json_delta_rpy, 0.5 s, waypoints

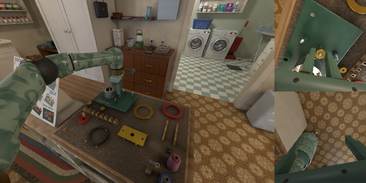R 402 -363 232, -1 0 -100, 0 -100 0, 110. L 616 343 89, 0 1 -100, -97 -25 0, 23. Base. Camera 198 35 469, 73 33 -60, 41 -91 0

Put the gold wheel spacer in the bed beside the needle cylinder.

{"right": {"position": {"x": -0.1, "y": 0.0, "z": 0.1}}, "left": {"position": {"x": 0.3, "y": -0.1, "z": -28.6}, "rotation": {"roll": 0.1, "pitch": -0.1, "yaw": 0.0}, "grip": 0.00}, "base": {"forward": 0.1, "left": -0.1, "turn_left": 0.0}}
